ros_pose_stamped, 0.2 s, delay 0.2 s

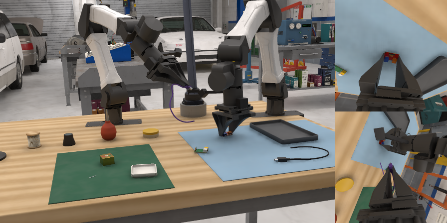R 264 -62 161, 43 60 -68, 37 57 73, 8. L 294 52 13, 4 3 -100, -40 92 1, 34. Camera 1370 -214 341, -97 8 -23, 9 100 -3
right_pose: {position: {x: 0.2642, y: -0.0624, z: 0.1606}, orientation: {x: 0.266, y: 0.877, z: 0.379, w: 0.130}}
right_gripper: {position: 0.0081}
left_pose: {position: {x: 0.2944, y: 0.0524, z: 0.0129}, orientation: {x: -0.202, y: 0.979, z: 0.011, w: 0.025}}
left_gripper: {position: 0.0340}

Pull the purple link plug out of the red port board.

right_gripper: {position: 0.0039}
left_pose: {position: {x: 0.2931, y: 0.0557, z: 0.0129}, orientation: {x: -0.201, y: 0.979, z: 0.017, w: 0.025}}
left_gripper: {position: 0.0469}
